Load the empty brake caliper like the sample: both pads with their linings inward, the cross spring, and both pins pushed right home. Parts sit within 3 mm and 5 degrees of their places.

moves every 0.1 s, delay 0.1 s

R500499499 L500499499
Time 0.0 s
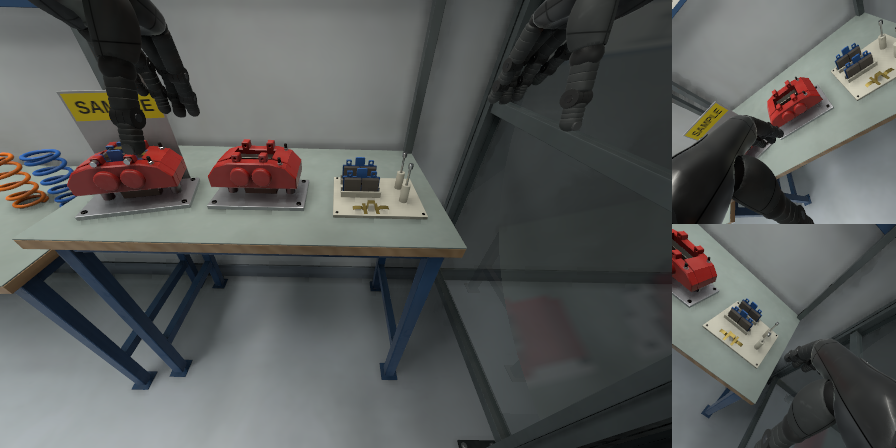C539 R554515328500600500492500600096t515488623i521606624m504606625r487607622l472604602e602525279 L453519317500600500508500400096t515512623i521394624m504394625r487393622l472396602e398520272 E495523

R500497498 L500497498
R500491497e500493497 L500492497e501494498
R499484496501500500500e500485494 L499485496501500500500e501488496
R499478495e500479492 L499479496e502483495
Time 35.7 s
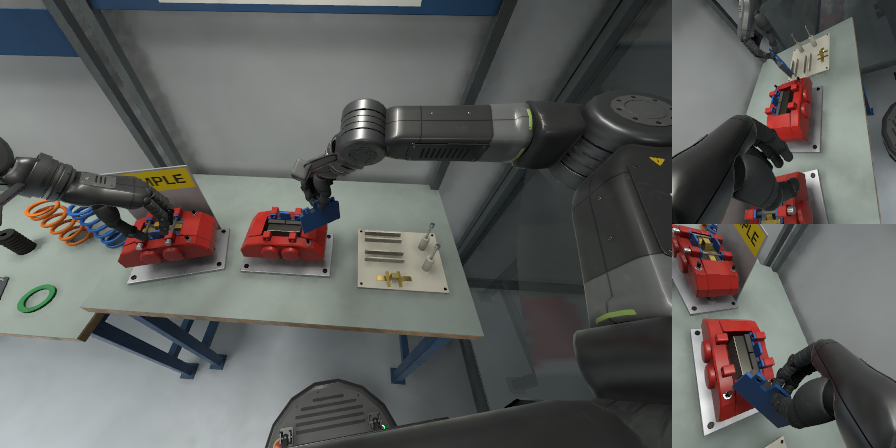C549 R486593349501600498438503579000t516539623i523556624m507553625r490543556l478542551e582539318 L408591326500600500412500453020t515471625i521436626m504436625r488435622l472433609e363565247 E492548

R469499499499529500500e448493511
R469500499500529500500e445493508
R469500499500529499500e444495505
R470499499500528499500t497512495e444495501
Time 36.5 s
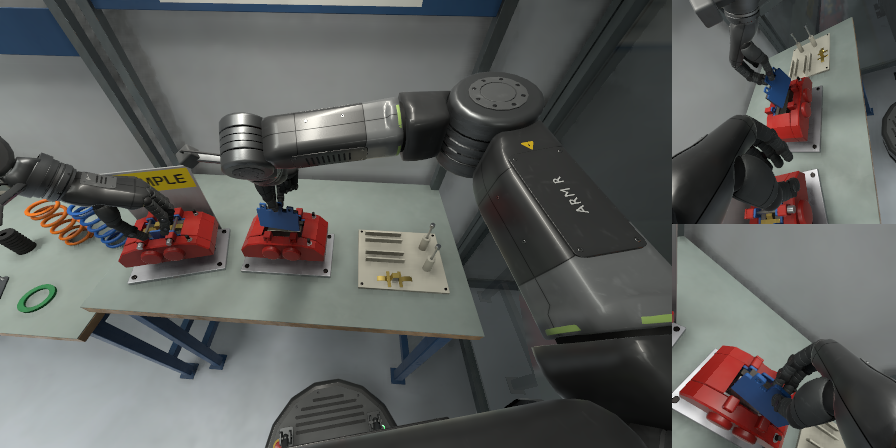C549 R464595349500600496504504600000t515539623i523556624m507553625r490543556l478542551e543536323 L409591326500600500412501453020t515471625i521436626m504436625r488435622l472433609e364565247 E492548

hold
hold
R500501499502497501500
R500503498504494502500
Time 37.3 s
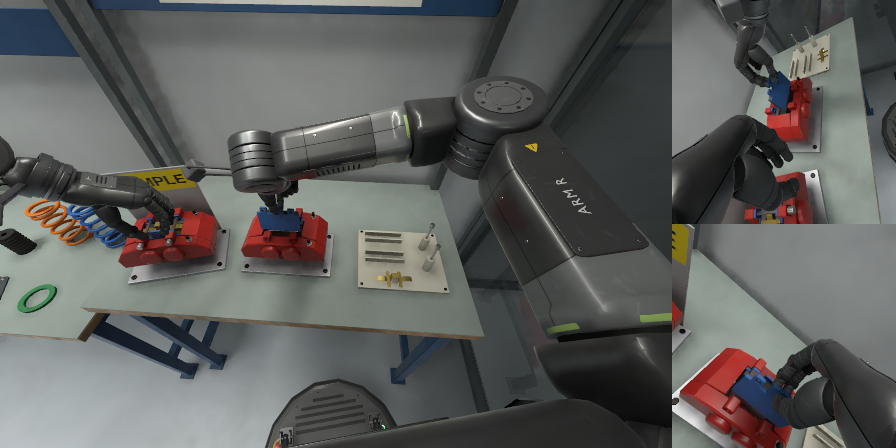C549 R464597349497600502494497600000t515539623i523556624m507553625r490543556l478542551e545537323 L408591326500600500412501453020t515471625i521436626m504436625r488435622l472433609e363565247 E492548

R501508495
R501509495501499500500
R501510496
R501510498
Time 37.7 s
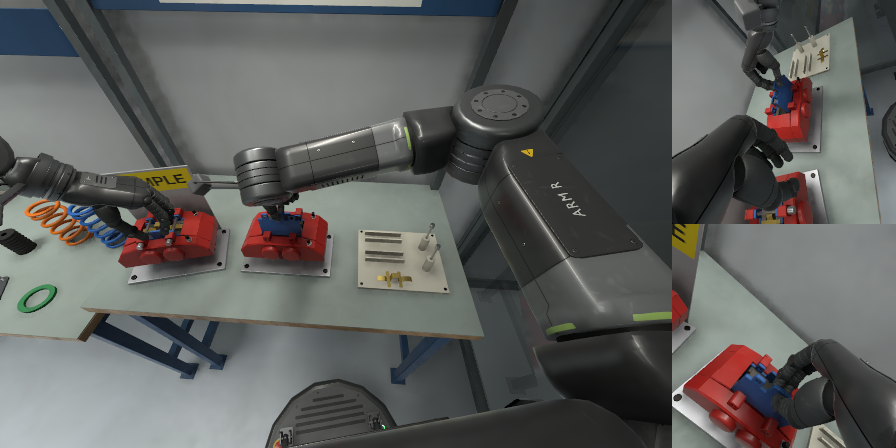C549 R463602348496600504491495600000t515539623i523556624m507553625r490543556l478542551e546540324 L408591326500600501412501453020t515471625i521436626m504436625r488435622l472433609e363565247 E492548

R501507499e497503501
R501501499e497499500
Re498498499
hold
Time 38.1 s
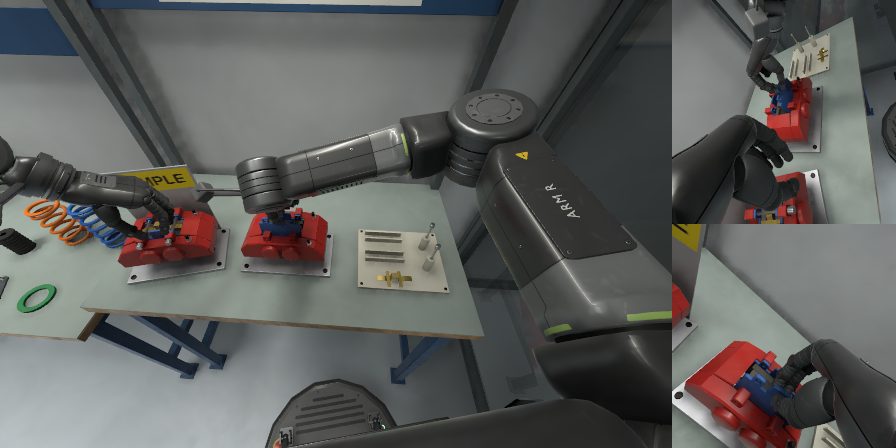C549 R463604347496600504491495600000t515539623i523556624m507553625r490543556l478542551e546541324 L408591326500600500412501453020t515471625i521436626m504436625r488435622l472433609e363565247 E492548

hold
R501503498
R501510498501500501500
R502516498
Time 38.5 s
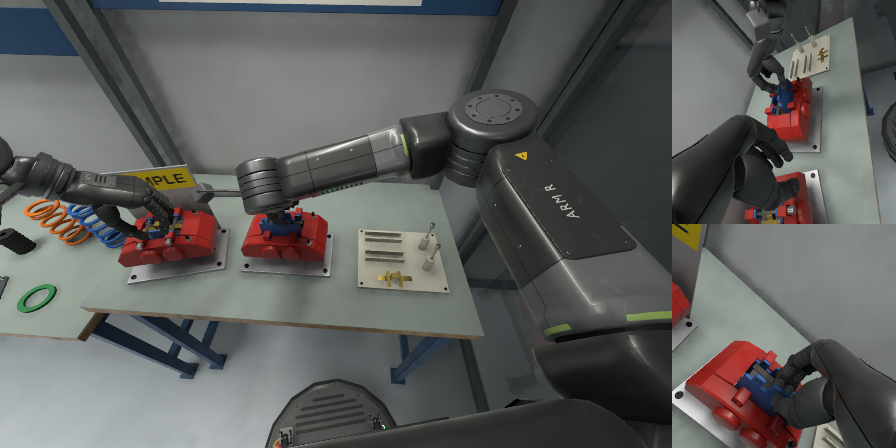C549 R463606347496600504491495600000t515539623i523556624m507553625r490543556l478542551e546541324 L408590326500600501412501453020t515471625i521436626m504436625r488435622l472433609e363565247 E492548

R502517499
R501515499
R501511499e496505500
R501507499e497503500
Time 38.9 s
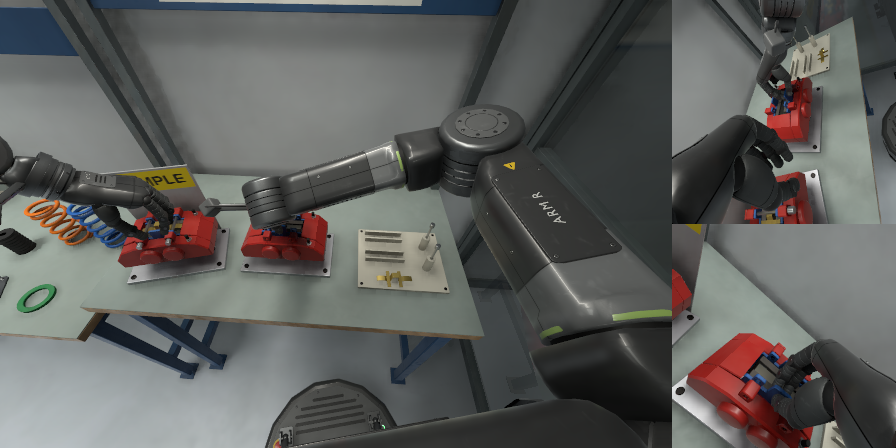C549 R463613347496600505491495599000t515539623i523556624m507553625r490543556l478542551e545546324 L408590326500600500412501453020t515471625i521436626m504436625r488435622l472433609e363565247 E492548

R501505499t499510497i499496499m499493496e498503500
R501503499t500503499i500499500m500497499e498502500
Rt500499500i500501500m500501500
Rt500499500i500502500m500502500
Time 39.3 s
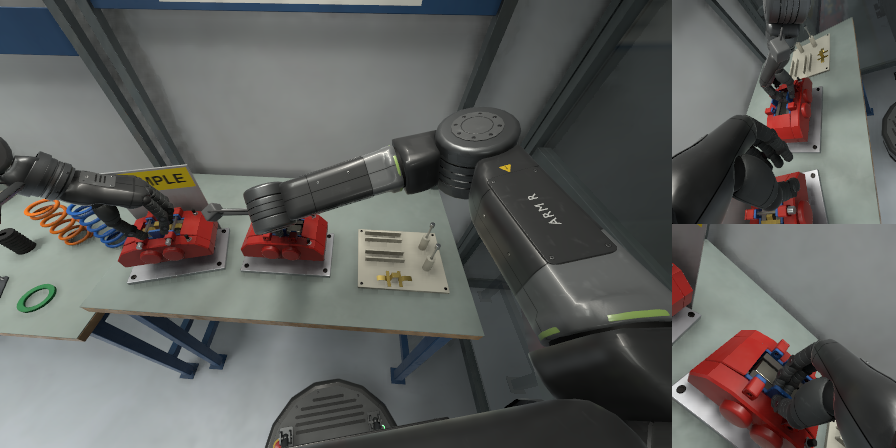C549 R463615347496600505492494599002t516537624i523556624m507553625r490543556l478542551e544547325 L408590326500600501412501453020t515471625i521436626m504436625r488435622l472433609e363565248 E492548

Rt500499500i500502500m500502500
Rt500498500i500503500m500503500
Rt500496500i500504500m500504500
Ri500501500
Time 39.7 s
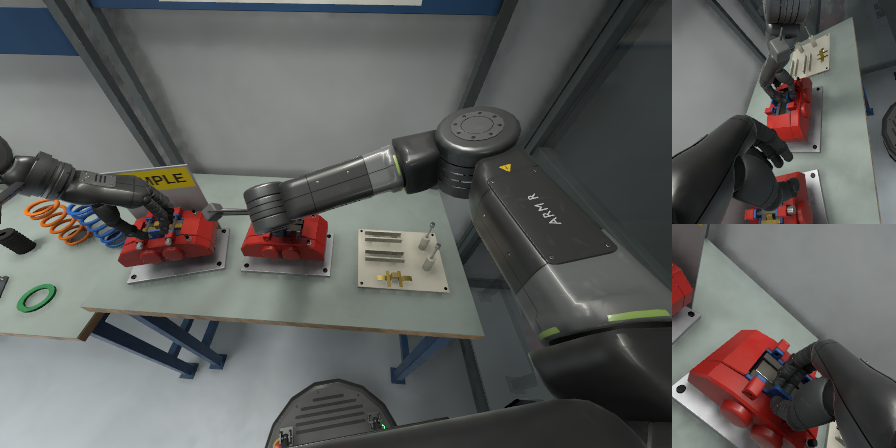C549 R463615347496600505491495599008t515535624i523559624m506556625r490543556l478542551e544547324 L408590326500600500412501453020t515471625i521436626m504436625r488435622l472433609e363565248 E492548

Rm500505500r500499502l500499501
Ri501501501m500505500r500500504l500499504
Rt500499500i501502501r500499504l500499503
Ri500503501l501499506
